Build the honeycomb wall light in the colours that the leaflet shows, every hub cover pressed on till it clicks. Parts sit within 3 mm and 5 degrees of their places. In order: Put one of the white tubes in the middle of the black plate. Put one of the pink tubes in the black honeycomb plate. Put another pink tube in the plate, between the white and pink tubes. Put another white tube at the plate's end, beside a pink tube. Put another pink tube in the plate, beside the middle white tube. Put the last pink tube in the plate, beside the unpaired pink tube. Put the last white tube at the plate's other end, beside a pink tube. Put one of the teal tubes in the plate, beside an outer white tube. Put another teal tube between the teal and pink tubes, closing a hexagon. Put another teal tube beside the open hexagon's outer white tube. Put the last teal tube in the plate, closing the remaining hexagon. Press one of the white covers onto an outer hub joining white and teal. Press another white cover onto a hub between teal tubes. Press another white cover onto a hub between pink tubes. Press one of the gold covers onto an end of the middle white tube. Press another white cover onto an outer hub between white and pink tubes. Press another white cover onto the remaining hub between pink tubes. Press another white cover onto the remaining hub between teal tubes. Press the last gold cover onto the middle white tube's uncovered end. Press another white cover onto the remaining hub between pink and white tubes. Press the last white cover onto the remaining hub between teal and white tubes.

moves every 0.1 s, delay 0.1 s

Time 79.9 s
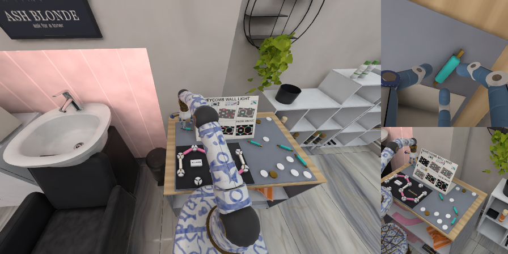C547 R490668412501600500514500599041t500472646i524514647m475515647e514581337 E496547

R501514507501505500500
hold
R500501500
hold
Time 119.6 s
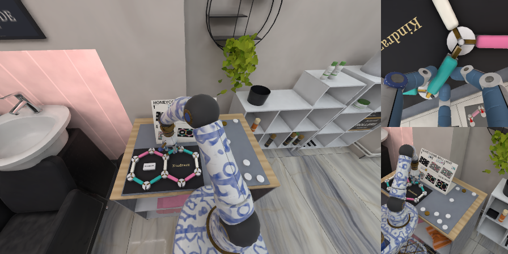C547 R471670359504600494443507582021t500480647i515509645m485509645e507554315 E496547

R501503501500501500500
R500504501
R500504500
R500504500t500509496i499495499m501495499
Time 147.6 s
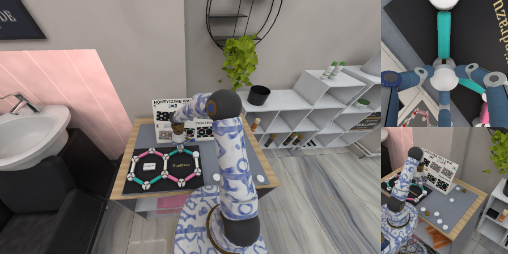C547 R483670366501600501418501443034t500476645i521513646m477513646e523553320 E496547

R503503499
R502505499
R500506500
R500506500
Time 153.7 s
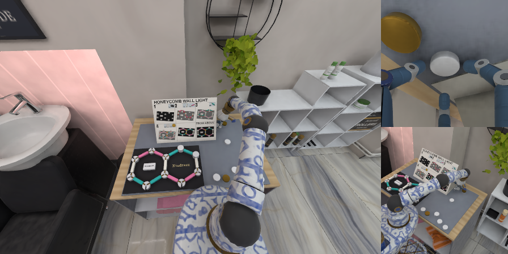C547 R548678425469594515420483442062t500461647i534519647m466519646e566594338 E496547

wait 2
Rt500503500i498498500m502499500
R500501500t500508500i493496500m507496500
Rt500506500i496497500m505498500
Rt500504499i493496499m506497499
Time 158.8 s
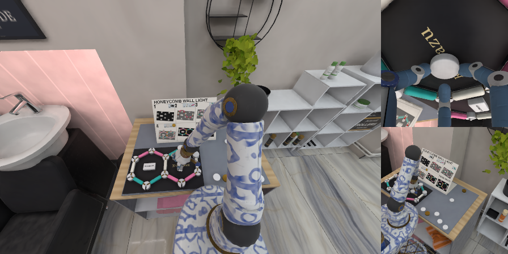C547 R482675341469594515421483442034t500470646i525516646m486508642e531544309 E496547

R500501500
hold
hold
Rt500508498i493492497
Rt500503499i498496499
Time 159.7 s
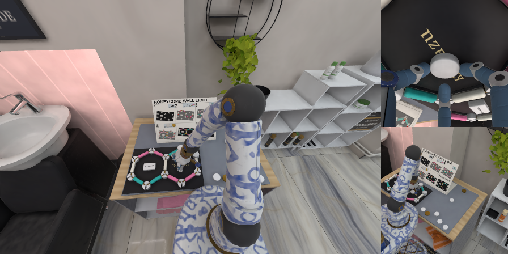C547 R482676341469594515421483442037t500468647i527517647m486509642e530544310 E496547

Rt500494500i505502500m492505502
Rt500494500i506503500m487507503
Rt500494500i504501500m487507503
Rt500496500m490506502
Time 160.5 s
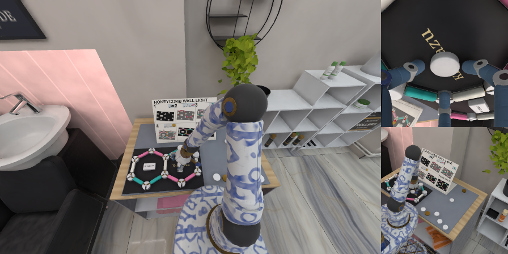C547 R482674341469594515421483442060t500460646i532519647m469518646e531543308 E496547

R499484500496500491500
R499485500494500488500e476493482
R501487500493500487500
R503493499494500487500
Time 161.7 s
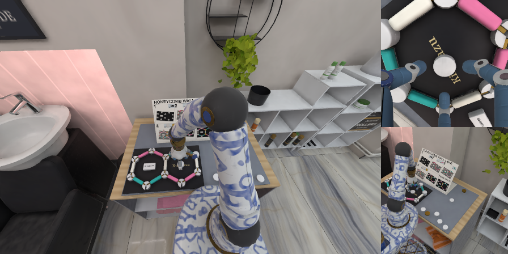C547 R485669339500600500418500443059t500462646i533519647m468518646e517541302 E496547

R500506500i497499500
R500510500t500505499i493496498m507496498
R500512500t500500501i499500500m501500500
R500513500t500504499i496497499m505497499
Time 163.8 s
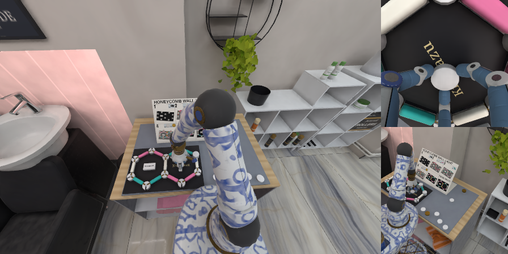C547 R485678339500600500418500443038t500474646i523513646m476514647e514546307 E496547

Ri484491493
hold
hold
R500490500t500521490i474486485m527484485
R498480501t500532481i461479471m539477470
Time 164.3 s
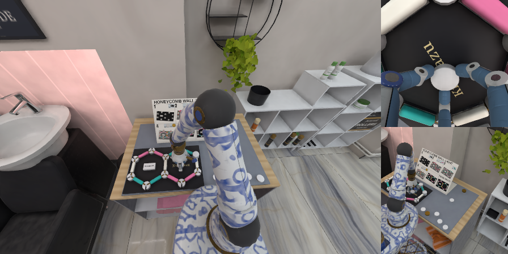C547 R485676339500600500418500443035t500475646i523513646m477514646e515545306 E496547

R489474505t500535478i459477467m541476466
R478473511m542476466
R465481517
R456492522
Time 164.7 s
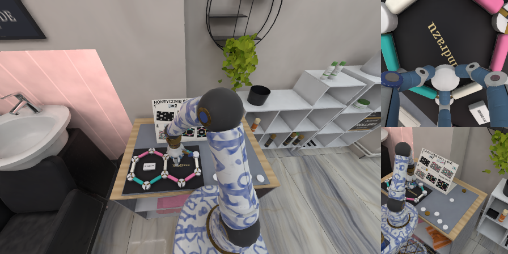C547 R475666344500600500418500443034t500477645i522513645m477514646e514543304 E496547

R453498524t500533480
R451499524
R452500523
R453501523
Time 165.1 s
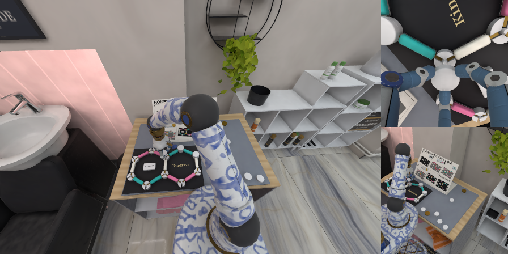C547 R456665353501600499418500443034t500477645i522513645m477514646e506550310 E496547

R458502520
R464504517
R475509513
R486513508
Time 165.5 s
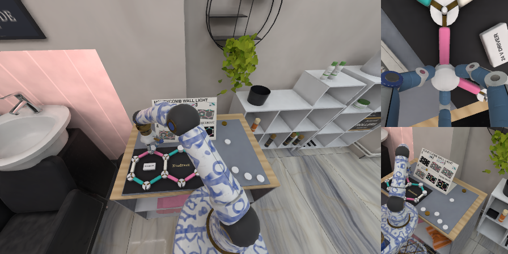C547 R439667361501600499418500443034t500477645i522513645m477514646e495563316 E496547

R495509503
hold
R500500500
hold
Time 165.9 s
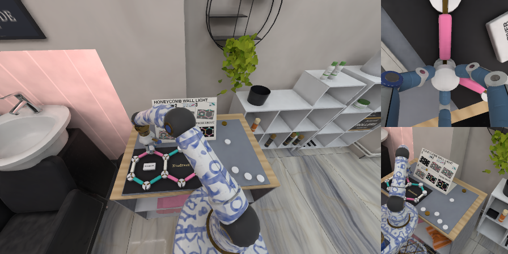C547 R436670362500600500418500443034t500477645i522513645m477514646e492567318 E496547

hold
R500502500
R499504501
R499506501
R500507500
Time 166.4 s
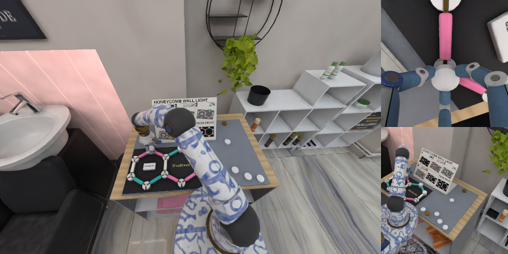C547 R436671363500600500418500443034t500477645i522513645m477514646e492568318 E496547

R501506500
R501505500e497501498
R500505500
R500505500i459478467m541475465
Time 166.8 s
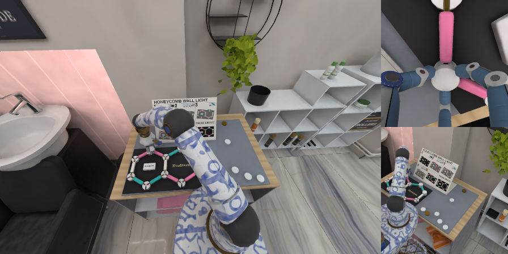C547 R436674363500600500418500443034t500477645i522513645m477514646e490569318 E496547

R500506500
R500509500
R500510500
R500511500
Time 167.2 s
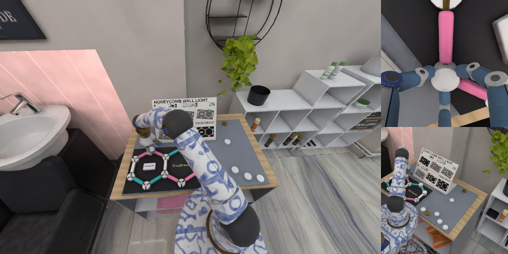C547 R436674363500600500418500443034t500477645i522513645m477513645e490570319 E496547

R500511500i460477467m541476467
R500511500
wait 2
R500506500t500518492i476487488m524486488
R500502500t500499500i499500500m501500500
R500501500i501500500m499500500
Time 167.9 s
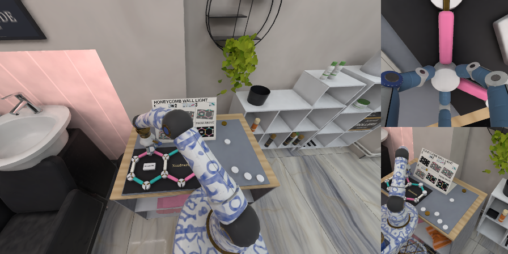C547 R436674363500600500418500443035t500477645i523513645m477514646e490569319 E496547

Rt500499500i501500500m499500500
Rt500499500i501500500m499500500
Rt500498500i501501500m499501500
Rt500494500i504503500m496502500
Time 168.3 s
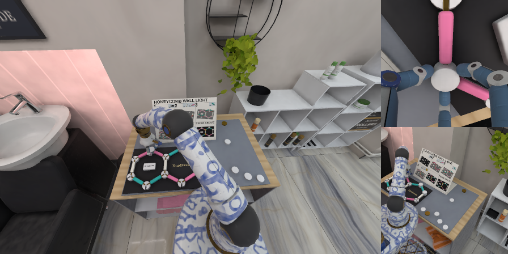C547 R436674363500600500418500443040t500474645i525514646m475515646e490569318 E496547

Rt500492501i505503501m495503501
Rt500494501i504502501m497502501
R501495500t500494501i504502501m496502501
R502486501t500494500i505503500m495502500
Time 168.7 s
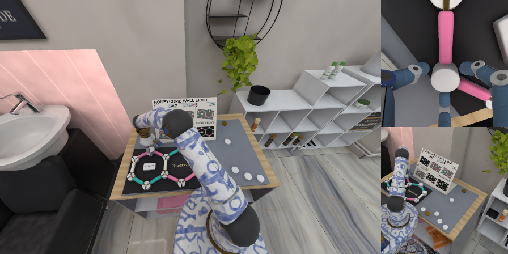C547 R436674363500600500418500443052t500466646i529517647m470517647e491569318 E496547

R508479501500501500500t500495500
R522475502501503500500
R537475504502505500500
R550479505502507500500
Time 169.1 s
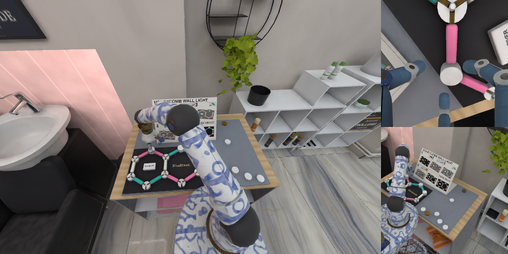C547 R446664364500600502415501447062t500461646i534519646m466519647e498560315 E496547

R558482506502508501500
R561483506503509501500
R562484506503511500500
R561485507503512500500
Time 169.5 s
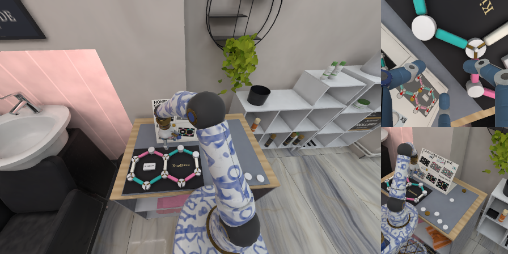C547 R472656367499600507408501460062t500461646i534519646m466519647e513547309 E496547

R562486508503512500500
R561487508503512501500
R561488509504513501500
R561488510504513501500
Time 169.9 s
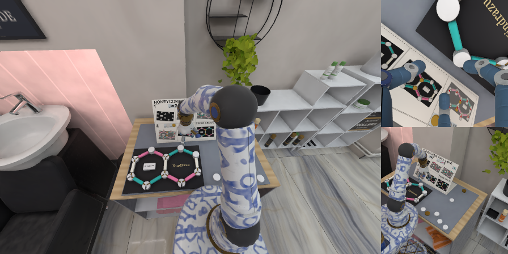C547 R499650371498599513402501478062t500461646i534519646m466519647e525540302 E496547

R560489511504513502500
R560490512504514502500
R561491514504514502500
R560494517504513502500
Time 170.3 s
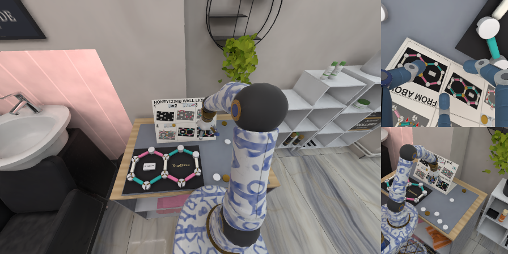C547 R523646376498598519400498496062t500461646i534519646m466519647e532537298 E496547

R559498522504513503500
R555503528504513503500e515510518
R549509535505512502500
R541515542505511502500
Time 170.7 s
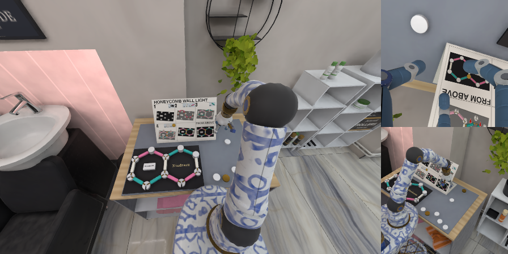C547 R550647389497597526402493518062t500461646i534519646m466519647e542542306 E496547

R535520547504511503500
R527525550504511503500
R520528552504510503500
R516528552504508503500
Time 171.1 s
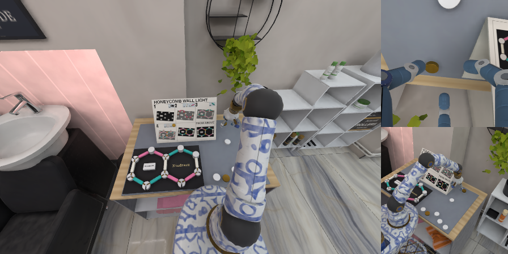C547 R564657411497595530407487533062t500461646i534519646m466519647e550557323 E496547

R513528547503507502500
R508528540503506502500
R501525531503504501500
R498521522
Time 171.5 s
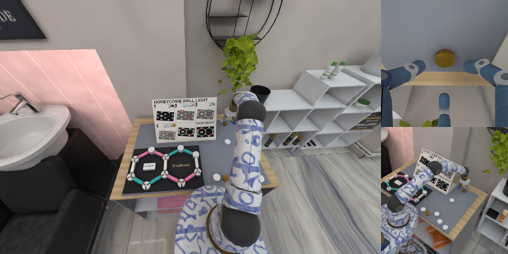C547 R568668427497594533410483540062t500461646i534519646m466519647e552572333 E496547

R496515514
R496507507
hold
hold
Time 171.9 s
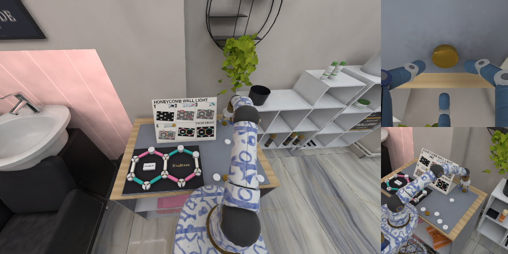C547 R567673432497594534410483541062t500461646i534519646m466519647e552581338 E496547

hold
hold
R500504500
R500509500
R500509500500499500500
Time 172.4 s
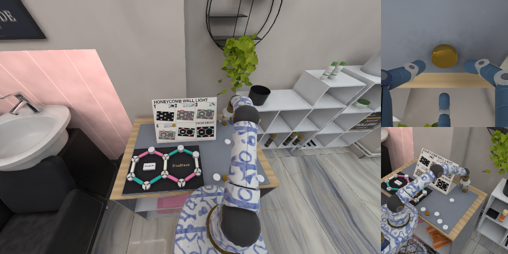C547 R567674432497594534410483541062t500461646i534519646m466519647e552582339 E496547

R499507500
R499506500
R500505500
hold
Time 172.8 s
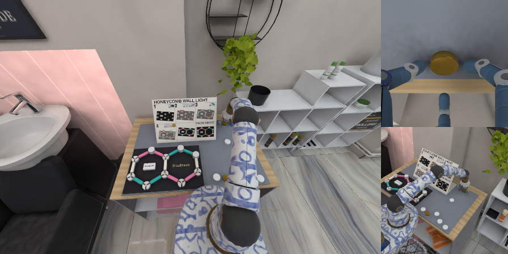C547 R567677432497594534410483540062t500461646i534519646m466519647e553583339 E496547

hold
hold
R500500499
R500501499
hold
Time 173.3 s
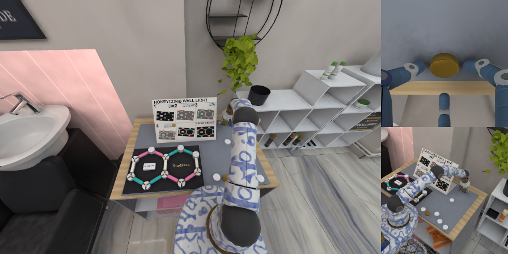C547 R567678432497594534410483540062t500461646i534519646m466519647e553583339 E496547

hold
Rt500502500i498499500m503499500
R500501500t500508500i493496500m508496500
Rt500511500i490494500m510495500
Rt500502500i496498500m504498499
Rt500506498i491495497m509495497
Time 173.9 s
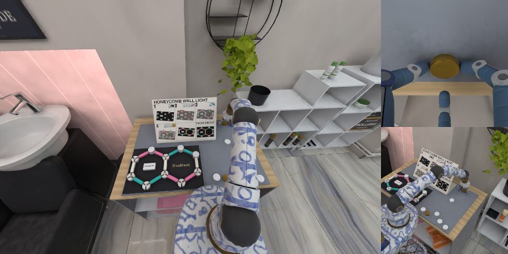C547 R567678432497594534410483540049t500467646i528516646m472516647e553583339 E496547

Rt500509497i488492495m512493495
Rt500510497
Rt500510498
R499500499t500510497i493490497m503498499
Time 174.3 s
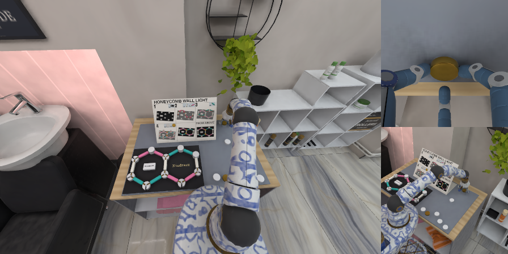C547 R567678432497594534410483540035t500470646i523517645m484509642e553583339 E496547

R498499493i493489497
R498498487t500509497i493488497
R497499483
R497500483
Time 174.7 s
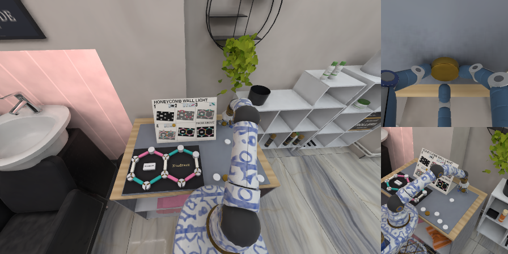C547 R566678429497594534410483540034t500471646i523517646m486508642e553580338 E496547

R498500485
R498499489i493487496
R499500494
hold
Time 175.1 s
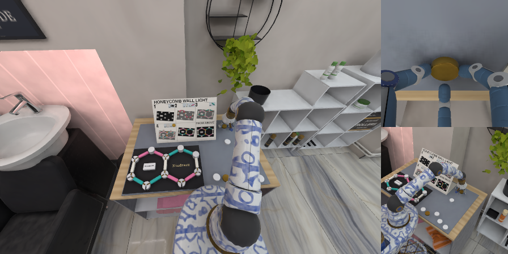C547 R565678423497594535410483540034t500471646i524517646m486508642e553574335 E496547

R500500500
hold
Rt500507498i493492497
Rt500502499i498497499
Rt500499500i501500500
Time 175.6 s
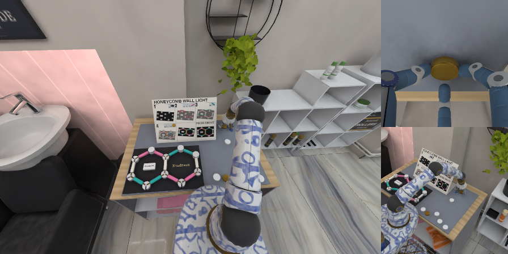C547 R565678422497594534410483540034t500470646i524516646m486508642e553574335 E496547

Rt500499500i502500500m499501500
Rt500499500i502500500m498501500
Rt500498500i502501500m497502500
Rt500494500i505502500m492505502
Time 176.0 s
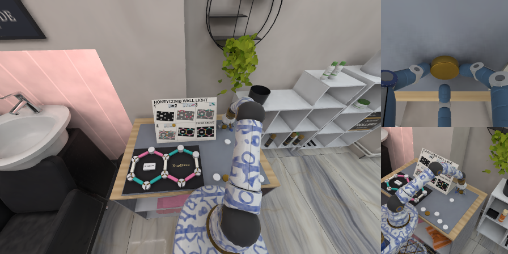C547 R565678422497594534410483540038t500468646i527518646m485509642e553574335 E496547

Rt500493500i506502500m487507503
Rm487507504
Rt500496501i502500500m490506503
R500499500t500497501m494504502
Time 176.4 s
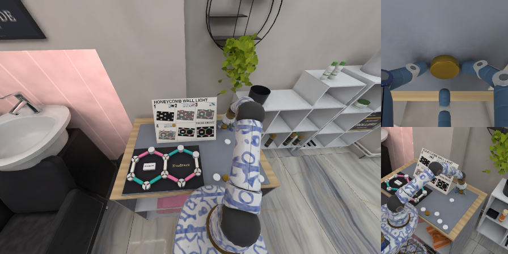C547 R565678422497594534410483540053t500463646i532519646m474515644e553574335 E496547

R500492500499500499500t500497501m496502501
R500485500496500499500
R500484499490500499500t500502500
R500488498485500499500
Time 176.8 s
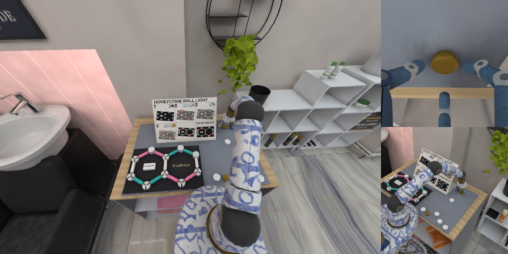C547 R565675422498595532410485540060t500460647i532519646m468518646e551573334 E496547

R500494496483501499500
R500499495483501499500
R500505496487500499500
R500509497491500499500
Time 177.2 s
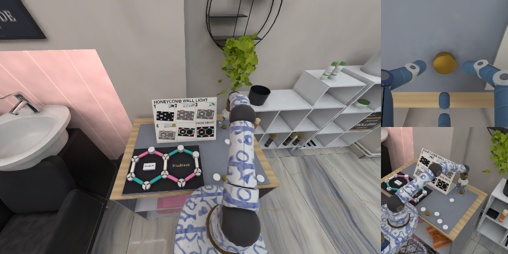C547 R565671420500600508410496543059t500462647i532519646m468518647e549583340 E496547

R500506498
hold
hold
R500500500
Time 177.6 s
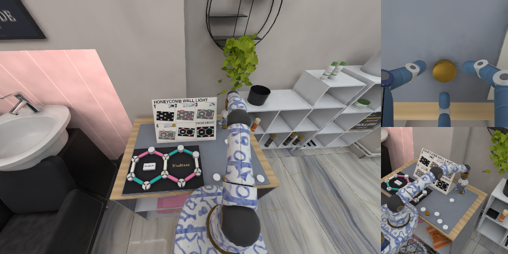C547 R565674419501600500410501544059t500462647i532519646m468518647e549589342 E496547

R500501500t500504500i498498500m502499500
R500505501t500503499m503498499
R500509502500499500500t500507498i493495498m508496498
R500510502t500501500i499500500m501500500
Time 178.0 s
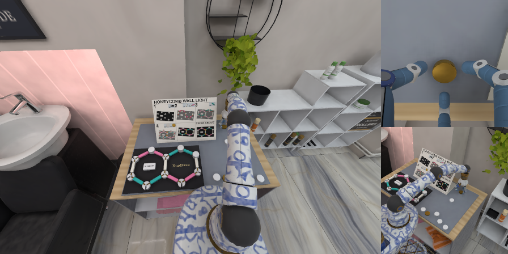C547 R565675419501600500410501544055t500465647i531518646m469518646e549590342 E496547

R500509501500500501500t500504499i496498499m504498499
R500507500t500499501i502501501m498501501
R500505500
R500502500t500498501i502501501
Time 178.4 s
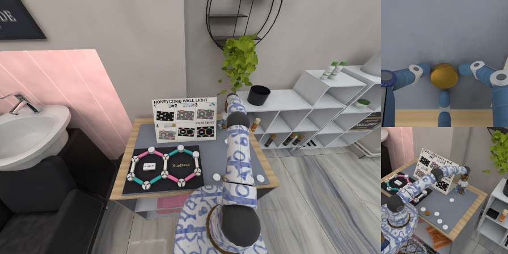C547 R565679420500600500410500543048t500468646i528516646m472516646e549594343 E496547

hold
hold
R500500500
R500501500
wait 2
Rt500505500i496498500m504498500
hold
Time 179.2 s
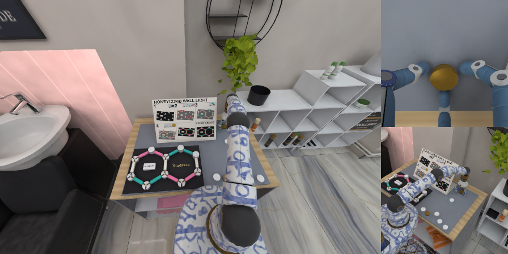C547 R565680420500600500410500543051t500466647i529517647m471517646e549594343 E496547

Rt500505500
Rt500505500i495497500m504498500
Rt500505500m504498500
Rt500506500i496497500
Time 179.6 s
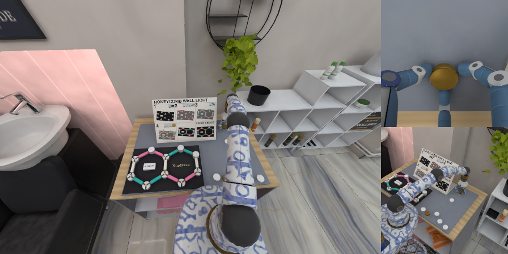C547 R565680420500600500410500543041t500472647i525515647m476514646e549594343 E496547

Rt500501500i495497500m499500500
R500501501501499500500t500506498i494496498m505496498
Rt500510496i488493495m512492495
R500501500500500500500t500515494i483491492m518490492
